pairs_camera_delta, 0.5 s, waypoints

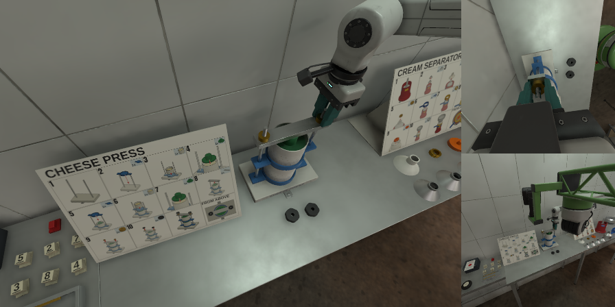R 236 -94 562, 0 55 83, 35 78 -52, 27. Base. Camera 668, 0 -56 -83

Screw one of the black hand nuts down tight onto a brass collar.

position x=+0 y=-4 z=-5 rotation rx=+0.0 ry=+0.1 rz=-0.1 grip=+17 | base forward=+0 left=+0 turn_left=+0.0
